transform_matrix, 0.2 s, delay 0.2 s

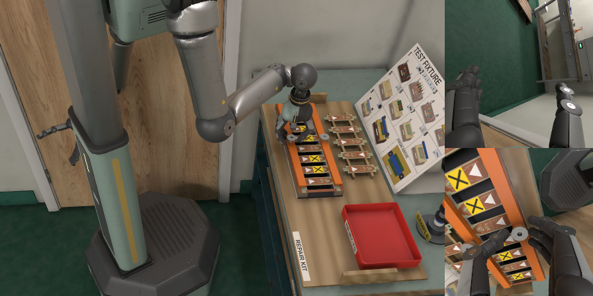R 409 -281 852, -1 -1 -100, -73 68 0, 32, tips 0 -26 145, 23 24 147, 0 24 147, -23 24 147. L -218 254 655, -87 -17 -47, -50 39 77, 126, tips 0 76 145, 23 -74 147, 0 -74 147, -23 -74 147. Base. Camera -353 -1021 1845, 39 58 -71, 85 -53 3
right matrix: -0.682 -0.731 -0.009 0.409 -0.731 0.682 -0.010 -0.281 0.013 0.000 -1.000 0.852; gripper: 0.032; thumb: 0.000 -0.026 0.145; index: 0.023 0.024 0.147; middle: 0.000 0.024 0.147; ring: -0.023 0.024 0.147
left matrix: -0.053 -0.496 -0.867 -0.218 -0.904 0.393 -0.170 0.254 0.425 0.775 -0.469 0.655; gripper: 0.126; thumb: 0.000 0.076 0.145; index: 0.023 -0.074 0.147; middle: 0.000 -0.074 0.147; ring: -0.023 -0.074 0.147
base: 0.000 0.000 0.000

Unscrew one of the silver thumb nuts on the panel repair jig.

right matrix: -0.550 -0.835 -0.011 0.412 -0.835 0.550 -0.010 -0.282 0.014 0.003 -1.000 0.852; gripper: 0.013; thumb: 0.000 -0.018 0.145; index: 0.023 0.016 0.147; middle: 0.000 0.023 0.146; ring: -0.023 0.015 0.147
left matrix: -0.053 -0.496 -0.867 -0.218 -0.904 0.393 -0.170 0.254 0.425 0.774 -0.469 0.655
